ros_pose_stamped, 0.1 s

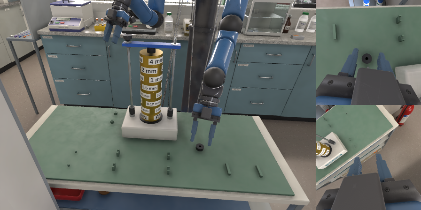R 529 -202 293, 57 0 -82, 0 -100 0, 38. L 668 298 57, 56 11 -82, 20 -98 0, 48. Base. Camera 1199 414 547, -73 -40 -56, -50 87 2
right_pose: {position: {x: 0.5288, y: -0.2018, z: 0.2934}, orientation: {x: -0.954, y: 0.001, z: -0.300, w: 0.001}}
right_gripper: {position: 0.0380}
left_pose: {position: {x: 0.6682, y: 0.2980, z: 0.0566}, orientation: {x: -0.949, y: -0.094, z: -0.299, w: 0.030}}
left_gripper: {position: 0.0483}
base: {forward: 0.0000, left: 0.0000, turn_left: 0.000}

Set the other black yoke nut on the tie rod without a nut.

right_pose: {position: {x: 0.5290, y: -0.2018, z: 0.2933}, orientation: {x: -0.954, y: 0.001, z: -0.300, w: 0.001}}
left_pose: {position: {x: 0.6678, y: 0.2986, z: 0.0395}, orientation: {x: -0.949, y: -0.094, z: -0.299, w: 0.030}}
base: {forward: -0.0001, left: 0.0000, turn_left: 0.000}
